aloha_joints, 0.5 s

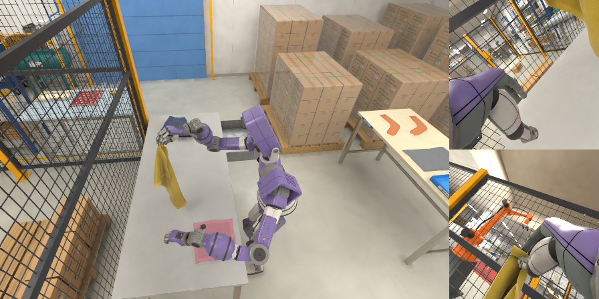R joints 80 20 -23 102 36 -60 17, 593 -57 1455, 75 40 -53, 47 25 85, 0, tips 17 46 121, 21 60 126, 4 60 126, -12 53 122. L joints 48 54 -33 93 65 -49 -5, 559 273 1035, 23 -10 -97, -87 42 -26, 59, tips 15 -10 124, 21 -84 125, 4 -84 125, -13 -85 122. Torso joints 527. Base. Camera 369 895 2262, -8 -73 -68, -99 11 1
[0.833, 0.941, -0.584, 1.631, 1.143, -0.847, -0.081, 0.61, 0.015, -0.010, 0.124, 0.021, -0.084, 0.125, 0.004, -0.084, 0.125, -0.013, -0.085, 0.122, 1.402, 0.355, -0.402, 1.773, 0.633, -1.040, 0.303, 0.00, 0.017, 0.046, 0.121, 0.021, 0.060, 0.126, 0.004, 0.060, 0.126, -0.012, 0.053, 0.122, 0.527, 0.000, 0.000, 0.000]

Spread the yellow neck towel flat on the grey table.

[0.833, 0.941, -0.584, 1.631, 1.143, -0.847, -0.081, 0.62, 0.015, -0.010, 0.124, 0.021, -0.083, 0.125, 0.004, -0.084, 0.126, -0.013, -0.084, 0.122, 1.402, 0.355, -0.402, 1.774, 0.633, -1.040, 0.303, 0.00, 0.019, 0.065, 0.111, 0.020, 0.040, 0.117, 0.004, 0.049, 0.121, -0.012, 0.053, 0.122, 0.527, 0.000, 0.000, 0.000]
